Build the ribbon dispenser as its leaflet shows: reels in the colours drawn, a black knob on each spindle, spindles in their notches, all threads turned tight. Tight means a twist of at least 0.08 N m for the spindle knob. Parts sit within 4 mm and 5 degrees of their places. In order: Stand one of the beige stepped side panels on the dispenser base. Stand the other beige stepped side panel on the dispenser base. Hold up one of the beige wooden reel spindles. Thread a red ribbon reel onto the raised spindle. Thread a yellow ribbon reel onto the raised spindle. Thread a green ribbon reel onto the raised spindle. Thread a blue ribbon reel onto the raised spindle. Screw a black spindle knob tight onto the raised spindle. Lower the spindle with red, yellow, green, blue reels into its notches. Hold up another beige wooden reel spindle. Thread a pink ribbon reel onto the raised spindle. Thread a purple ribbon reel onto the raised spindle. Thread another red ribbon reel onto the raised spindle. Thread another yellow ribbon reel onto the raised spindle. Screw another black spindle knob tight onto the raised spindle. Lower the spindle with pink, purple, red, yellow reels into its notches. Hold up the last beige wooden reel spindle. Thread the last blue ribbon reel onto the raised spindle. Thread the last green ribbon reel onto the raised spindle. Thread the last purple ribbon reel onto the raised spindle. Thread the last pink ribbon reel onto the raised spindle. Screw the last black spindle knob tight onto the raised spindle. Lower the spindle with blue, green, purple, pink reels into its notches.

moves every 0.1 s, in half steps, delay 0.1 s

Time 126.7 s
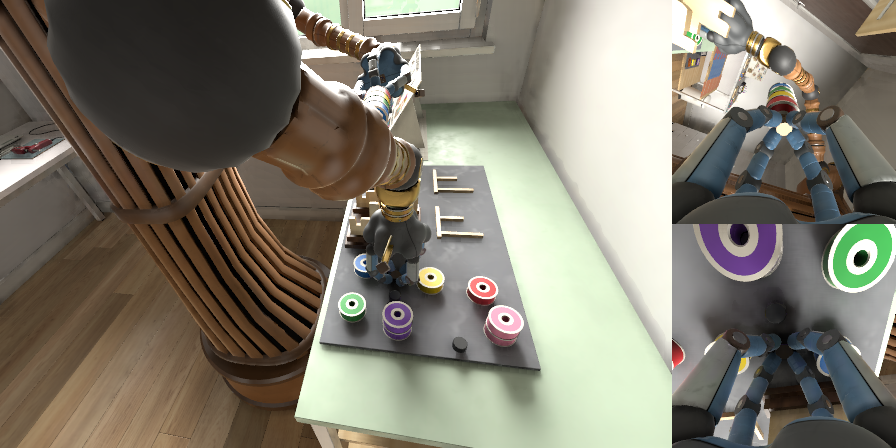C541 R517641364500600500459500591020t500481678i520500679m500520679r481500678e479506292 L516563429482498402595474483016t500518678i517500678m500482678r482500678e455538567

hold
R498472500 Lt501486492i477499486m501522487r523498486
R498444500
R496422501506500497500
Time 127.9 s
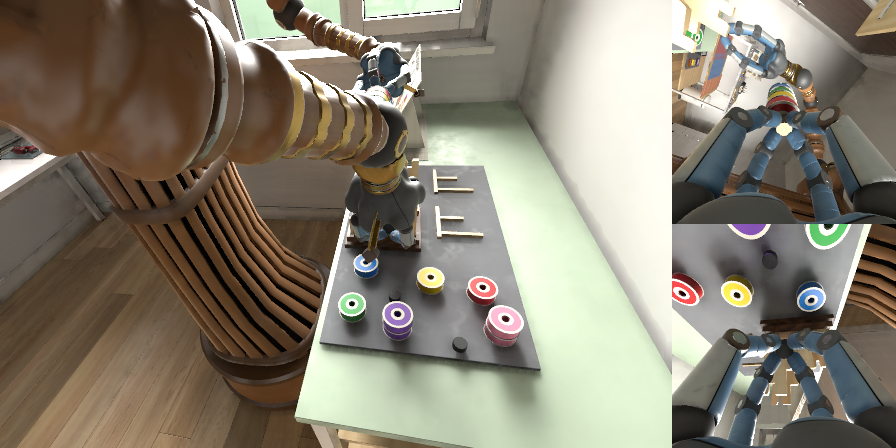C541 R513605368513588545450466580020t500481678i520500678m500520679r481500678e451481268 L515563428482498402595474483016t500518678i517500678m500482678r482500678e455538567

R492460503533496488500e431508483
R492464503531498490500e402550489
R491460505535496489500e377580498
R489456508539494487500
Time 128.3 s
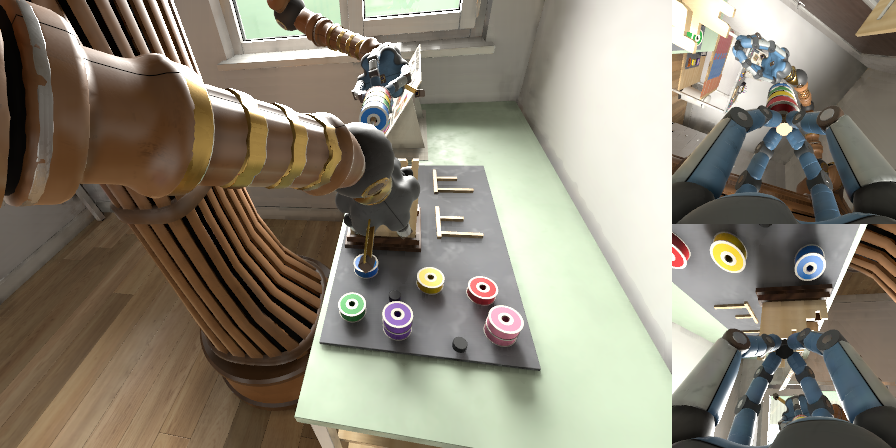C541 R512596369518573566445453568020t500481678i520500678m500520679r481500678e431488265 L516563429482498402595474483016t500518678i517500678m500482678r482500678e455538567

R487452510541494487500
R487446510545494486500
R489444511548494484500e403610559
R489444511548494484500e429598562
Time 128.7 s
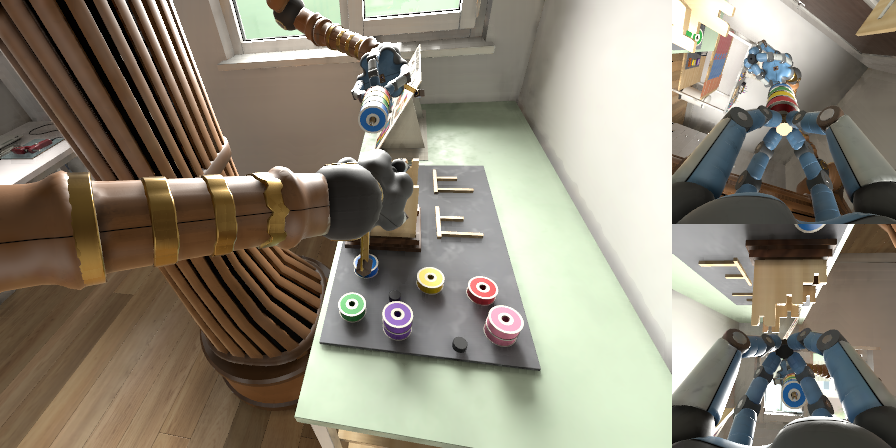C541 R509584371521548585436441549020t500481678i520500678m500520679r481500678e405511274 L515563428482498402595474483016t500518678i517500678m500482678r482500678e455538567

R489446511548494484500e450590563
R490446515548494484500e468584565
R491448521545494486500
R494458535535494489500
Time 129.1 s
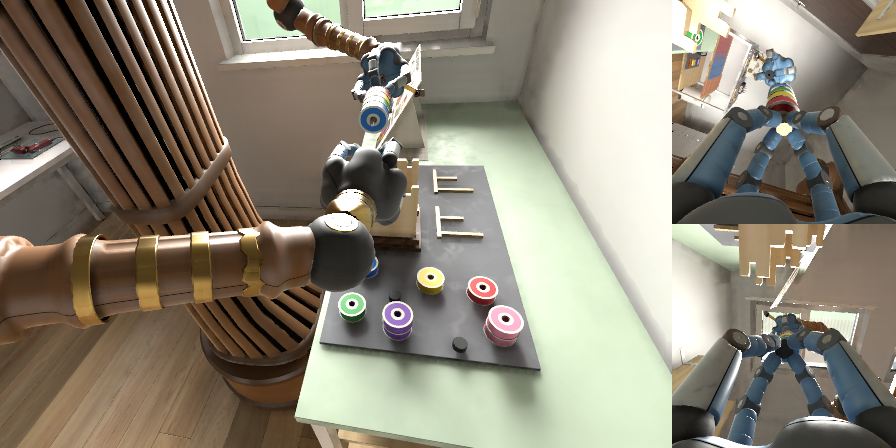C541 R507571375521513597427436524020t500481678i520500678m500520679r481500678e396528287 L516563429482498402595474483016t500518678i517500678m500482678r482500678e455538567

R500470546525494491500
R504484548e515530524
R503494538504500499500e513512508
R501498520
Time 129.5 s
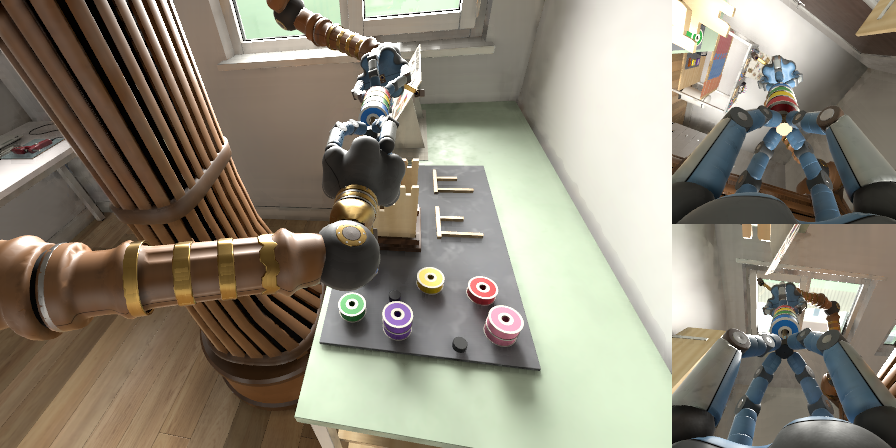C541 R507565384518498598423437513020t500481678i520500678m500520679r481500678e398535292 L516563429482498402595474483016t500518678i517500678m500482678r482500678e455538567

hold
Rt500511494m500482490r516499490
hold
hold
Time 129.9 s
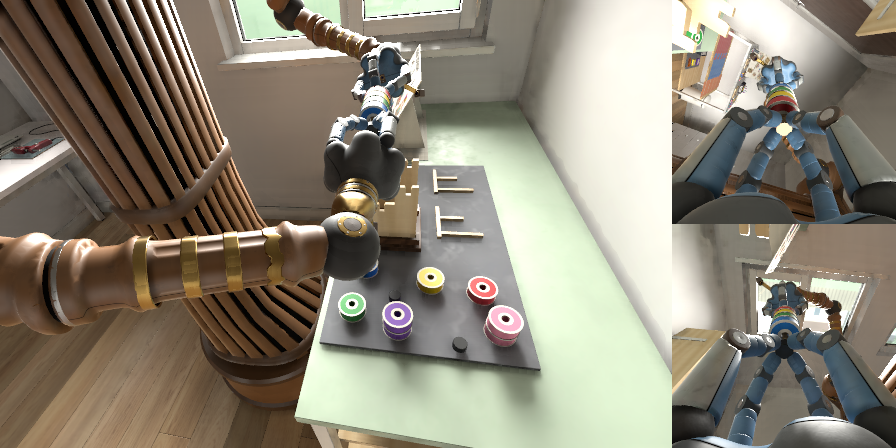C541 R508565385519497598423437513020t500481678i520500678m500520679r481500678e398535292 L515563429482498402595474483016t500518678i517500678m500482678r482500678e455538567

R499500504500498500500
R499498508502496500500
R499498510
R499498510
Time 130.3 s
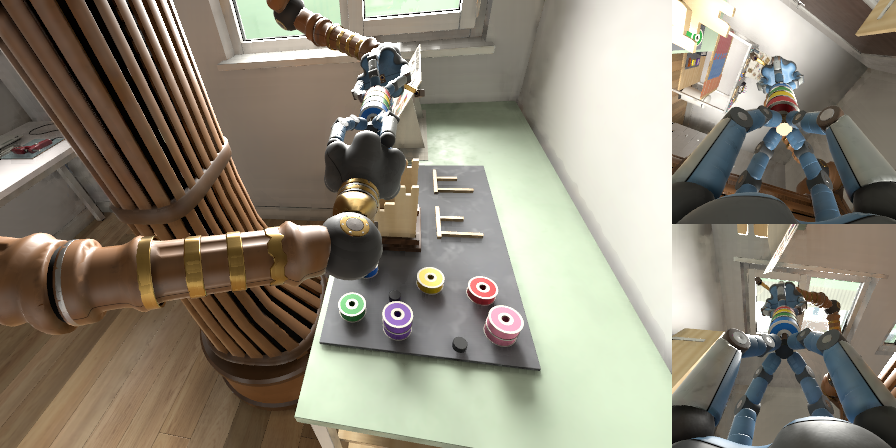C541 R508565386517496598423437511020t500481678i520500679m500520679r481500678e399536293 L516563429482498402595474483016t500518678i517500678m500482678r482500678e455538567

R499498510 Lt501487492i478500486m502522487r524497485
R499498508
R499498506
R499500506
